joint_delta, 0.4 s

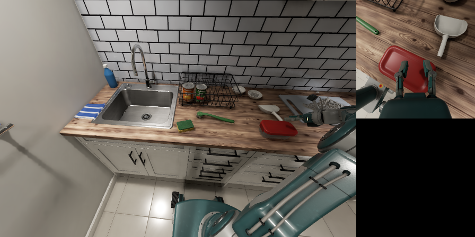R joints 50 37 75 48 70 83, 519 -384 120, 59 38 -71, 49 -87 -6, 32. Base. Camera 22 160 574, 69 7 -72, 10 -99 0

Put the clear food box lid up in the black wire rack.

R510461564521393565500 B500500500
